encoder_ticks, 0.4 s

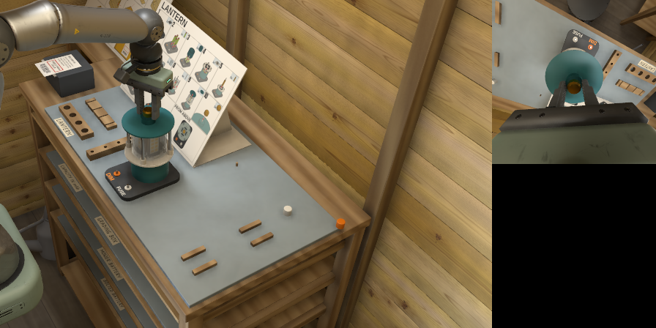R joints 6 10 16 101 -3 69 162, 485 68 218, 0 0 -100, -49 87 0, 31. Torso joints 516. Camera -62 -975 1100, 48 58 -66, 81 -58 8
2112,2161,2233,3202,2015,2834,3896,31,516

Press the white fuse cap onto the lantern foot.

2112,2159,2233,3198,2015,2839,3900,41,516
